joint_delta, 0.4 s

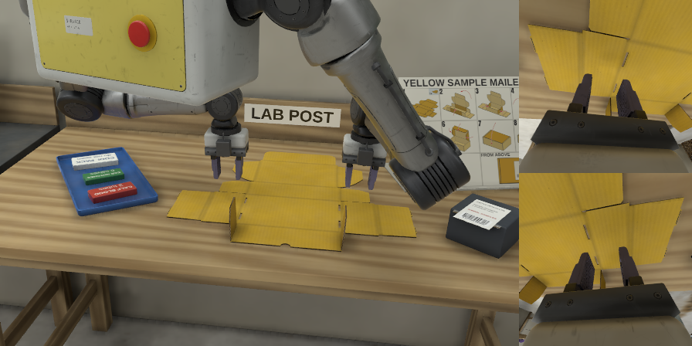R joints 23 31 -39 96 41 -95 17, 463 -224 86, -2 4 -100, 34 -94 -4, 42. L joints 32 27 -71 109 39 -92 91, 357 67 84, 1 -4 -100, 34 -94 4, 42. Torso joints 491. Base. Camera -663 -528 608, 82 41 -41, 46 -89 2

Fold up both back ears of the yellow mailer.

R606423491287507550411500 L538539531405562581394500 B500500500
